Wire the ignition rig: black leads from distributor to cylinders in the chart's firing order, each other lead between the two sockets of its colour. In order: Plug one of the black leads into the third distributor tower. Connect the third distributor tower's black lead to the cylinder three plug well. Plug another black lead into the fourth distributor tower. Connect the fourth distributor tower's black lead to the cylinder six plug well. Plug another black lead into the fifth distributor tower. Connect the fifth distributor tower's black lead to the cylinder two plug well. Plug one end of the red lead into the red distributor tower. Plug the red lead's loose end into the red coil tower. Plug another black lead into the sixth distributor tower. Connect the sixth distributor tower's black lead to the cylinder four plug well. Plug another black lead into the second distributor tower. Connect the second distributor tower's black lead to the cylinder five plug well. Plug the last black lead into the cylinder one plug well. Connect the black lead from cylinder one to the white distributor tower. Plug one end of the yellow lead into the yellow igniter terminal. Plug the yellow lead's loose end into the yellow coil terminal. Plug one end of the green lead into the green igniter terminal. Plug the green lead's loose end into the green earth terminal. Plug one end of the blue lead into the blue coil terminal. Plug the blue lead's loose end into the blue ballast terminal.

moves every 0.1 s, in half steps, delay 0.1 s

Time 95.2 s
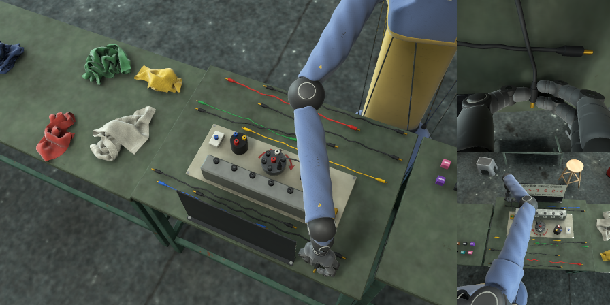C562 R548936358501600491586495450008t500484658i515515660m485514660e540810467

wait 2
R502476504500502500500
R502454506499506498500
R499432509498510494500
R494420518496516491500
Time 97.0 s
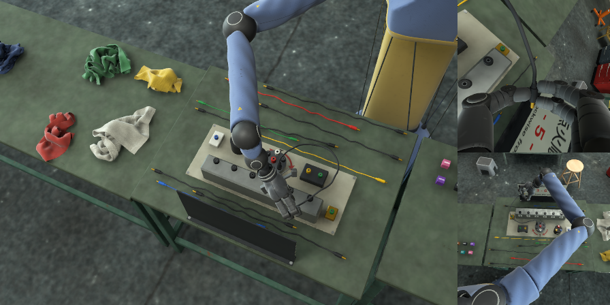C562 R524875397551576460497455411008t500484658i515515660m485514660e484802545

R449492585503526445500e480502611
R451508579502520447500e489508592
R451526579502516447500e493502577
R447542585501516445500e492492569
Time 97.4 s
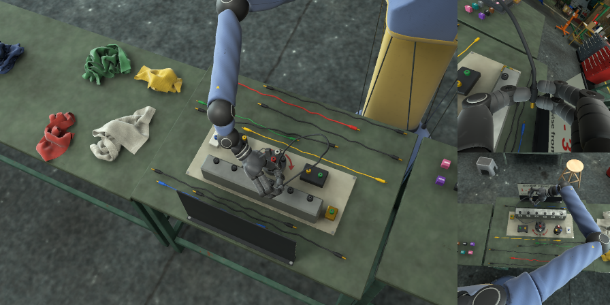C562 R513874414569553450465465413008t500484658i515514660m485514660e480801567

R449552585501514445500e498506553
R458554576500510450500e505528533
R467552566500508454500e510548518
R489552546501504461500e519568505
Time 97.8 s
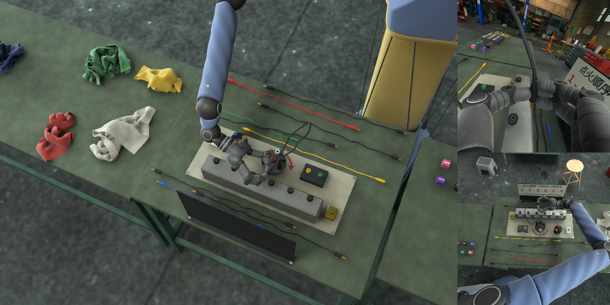C562 R503884430579525444447483417008t500484658i515514660m485514660e481803577

R516554523502502469500e525580492
R532544499500502480500e522568484
R535526485
R525508487
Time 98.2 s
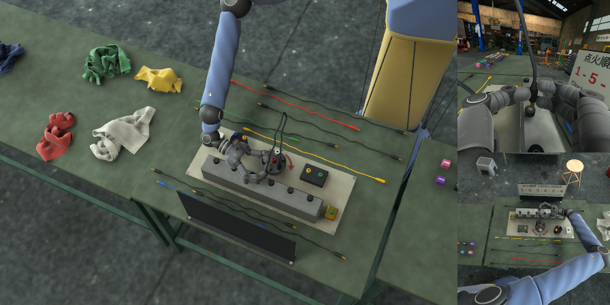C562 R505894434582510443443495418008t500484658i515514660m485514660e484815575

R512500497
Rm500494497
Rt500505498i500494497m500496498
R503498501
